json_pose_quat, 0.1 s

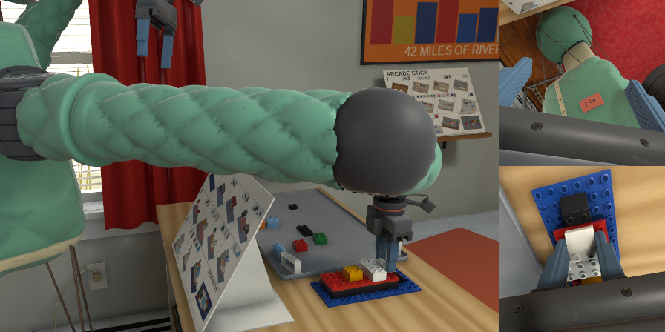R 726 -449 857, 0 0 -100, -34 -94 0, 30. L 365 -90 1310, -21 -15 -97, -72 -65 26, 110. Base. Camera -42 -1020 1336, 55 79 -27, 82 -58 -2
{"right": {"position": [0.726, -0.449, 0.857], "rotation": [0.002, 0.985, -0.174, 0.001], "gripper": 0.030}, "left": {"position": [0.365, -0.090, 1.310], "rotation": [0.112, 0.905, -0.404, -0.067], "gripper": 0.110}, "base": [0.000, 0.000, 0.000]}

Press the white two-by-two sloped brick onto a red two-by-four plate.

{"right": {"position": [0.725, -0.449, 0.854], "gripper": 0.000}, "left": {"position": [0.364, -0.090, 1.310]}}
